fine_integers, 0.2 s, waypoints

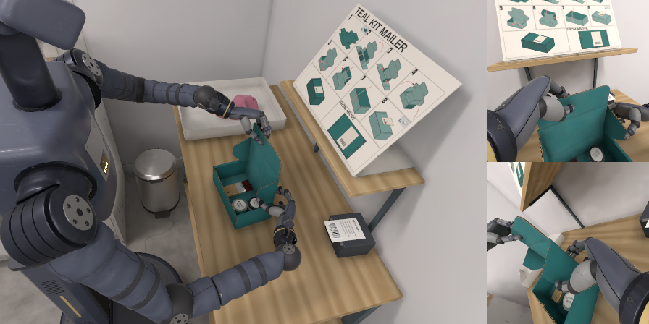R 561 -21 138, -37 91 -20, 93 37 0, 58, tips 17 11 125, 24 84 125, 7 83 125, -10 40 66, -22 39 59. L 566 109 258, 33 -60 -73, -92 -4 -38, 0, tips 16 -42 124, 20 -55 126, 7 -52 125, -13 -48 120, -27 -48 109. Base. Camera 258 -550 920, 24 64 -73, 96 -27 9
56059,-2110,13828,-10367,-15318,-8460,5795,1701,1080,12460,2383,8401,12509,651,8349,12547,-1003,3975,6573,-2166,3915,5948,56599,10888,25760,18698,-20430,10670,0,1642,-4210,12357,2024,-5490,12588,671,-5169,12458,-1252,-4800,12047,-2689,-4779,10854,0,0,0

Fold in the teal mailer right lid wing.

55965,-1246,13854,-10285,-15253,-8450,4966,1698,1729,12411,2408,8267,12516,665,8159,12547,-1006,3978,6588,-2149,3872,5910,56560,10690,25547,18719,-20345,10583,0,2049,-7559,10383,1907,-3153,11394,530,-4112,11892,-1120,-4535,11881,-2779,-4862,10943,-5,-2,-8
